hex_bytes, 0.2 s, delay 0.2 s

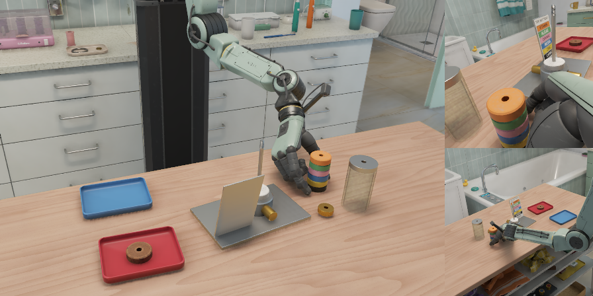R 235 571 889, 52 72 -45, -66 0 -75, 40, tips 20 15 148, 20 97 150, 8 52 89, -14 48 79. Camera 1438, 1 48 88, 100 -3 0

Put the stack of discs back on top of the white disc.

800800800800800800BD280A81D7FE8027D67FE800800800800800800
